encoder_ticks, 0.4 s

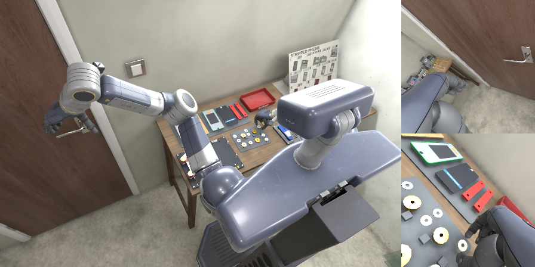R joints 77 22 -61 97 36 -73 -26, 474 -315 891, 0 0 -100, 97 26 1, 16, tips 15 25 124, 15 68 125, 6 44 74, -10 40 66, -21 39 59. L joints 5 112 51 72 -83 -100 -27, 423 527 1367, 0 0 -100, -59 -80 0, 96, tips 15 12 123, 21 -106 124, 4 -106 125, -13 -107 122, -28 -104 102. Torso joints 656. Base. Camera -111 399 1919, 52 -29 -80, -44 -90 4
2918,2294,1349,3151,2459,1219,1751,16,15,25,124,15,68,125,6,44,74,-10,40,66,-21,39,59,2104,3325,2629,2872,1108,907,1740,96,15,12,123,21,-106,124,4,-106,125,-13,-107,122,-28,-104,102,656,0,0,2048

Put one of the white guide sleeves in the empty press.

2923,2280,1346,3135,2453,1236,1735,16,15,25,124,15,69,125,6,43,74,-10,40,66,-21,39,59,2104,3325,2629,2872,1108,907,1740,96,15,12,123,21,-106,124,4,-106,125,-13,-107,122,-28,-104,102,656,0,0,2048
